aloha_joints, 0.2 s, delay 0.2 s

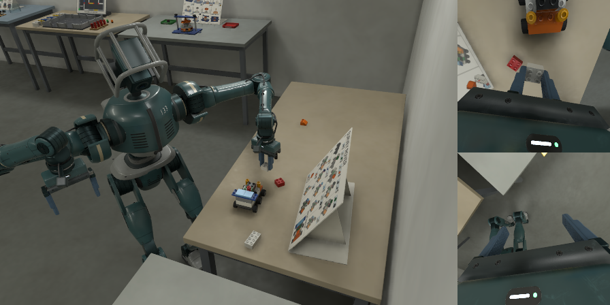R joints 140 69 -110 104 -66 112 -143, 369 -361 306, 0 0 -100, 0 -100 0, 110. L joints 102 75 -103 116 92 -87 -35, 388 343 94, 1 0 -100, -97 -24 -1, 30. Torso joints 305. Base. Camera 1295 -411 996, -69 44 -58, 58 81 -7
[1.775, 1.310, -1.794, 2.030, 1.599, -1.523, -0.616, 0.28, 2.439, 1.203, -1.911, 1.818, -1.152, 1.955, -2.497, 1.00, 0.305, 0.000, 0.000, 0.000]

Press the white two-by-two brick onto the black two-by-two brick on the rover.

[1.780, 1.025, -1.758, 1.977, 1.667, -1.517, -0.150, 0.00, 2.439, 1.204, -1.911, 1.818, -1.152, 1.954, -2.498, 1.00, 0.305, 0.000, 0.000, 0.000]
